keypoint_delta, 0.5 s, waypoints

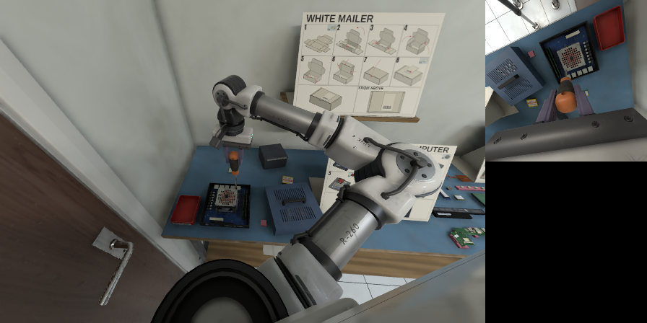R -28 380 388, 1 100 0, -98 0 21, 31. Base. Head -16 45. Camera 622, 0 71 71, 100 0 0

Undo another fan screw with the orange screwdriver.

R502501500483500535517500464 E500500
